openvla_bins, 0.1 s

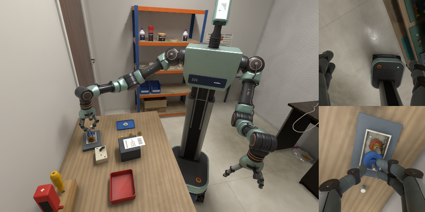R -425 136 949, -8 86 50, -77 26 -58, 16, tips 0 -17 146, 12 16 146, -12 16 146. L 386 338 715, -5 85 52, -96 -18 21, 126, tips 0 75 145, 12 -74 147, -12 -74 147. Base. Camera 724, 5 -85 -52

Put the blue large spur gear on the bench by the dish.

128 133 131 128 128 128 32 128 128 128 128 128 128 128 128 128 128 128 128 128 128 128 255 128 128 128 128 128 128 128 128 128 128 128 128
